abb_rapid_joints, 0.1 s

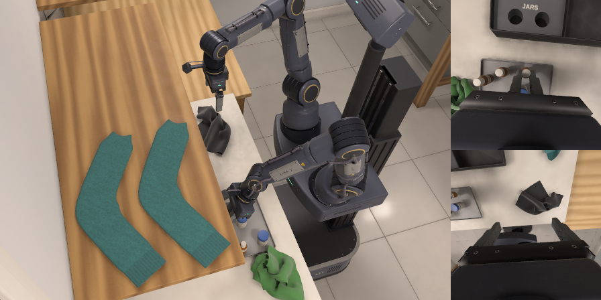R joints -14 11 8 87 -20 90 24, 410 -176 287, 0 0 -100, 0 -100 0, 110. L joints -29 22 -22 120 -41 22 42, 464 172 76, 41 0 -91, 0 -100 0, 16. Torso joints 462. Base. Camera 724 825 1466, -20 -54 -82, -95 30 3
T_ROB_R: MoveAbsJ [-13.8,11.0,8.4,87.0,-20.1,90.1,23.6], vmax, fine, tool0;
T_ROB_R: g_MoveTo 110.0;
T_ROB_L: MoveAbsJ [-28.8,22.3,-21.6,120.3,-40.6,22.3,41.5], vmax, fine, tool0;
T_ROB_L: g_MoveTo 15.6;
Set_torso [462.3];
Set_base [0.0,0.0,0.0];

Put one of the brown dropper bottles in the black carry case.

T_ROB_L: MoveAbsJ [-28.2,18.9,-18.9,117.6,-37.4,28.4,37.8], vmax, fine, tool0;
T_ROB_L: g_MoveTo 0.0;
Set_base [0.1,-0.2,0.0];
